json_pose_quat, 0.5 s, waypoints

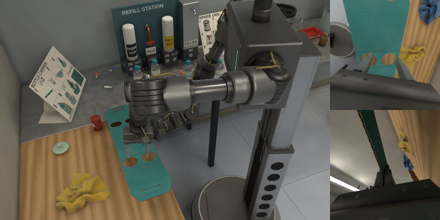R 529 26 129, 83 56 8, -11 29 -95, 2. L 515 232 246, 12 17 -98, 98 14 14, 64. Base. Camera 358 988 1144, 4 -75 -66, -100 0 -5
{"right": {"position": [0.529, 0.026, 0.129], "rotation": [0.693, -0.544, 0.406, -0.243], "gripper": 0.002}, "left": {"position": [0.515, 0.232, 0.246], "rotation": [0.010, -0.649, -0.754, -0.102], "gripper": 0.064}, "base": [0.000, 0.000, 0.000]}

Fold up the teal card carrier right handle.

{"right": {"position": [0.529, 0.027, 0.129], "rotation": [0.693, -0.545, 0.406, -0.243], "gripper": 0.000}, "left": {"position": [0.499, 0.331, 0.275], "rotation": [-0.263, -0.770, -0.570, -0.113]}}
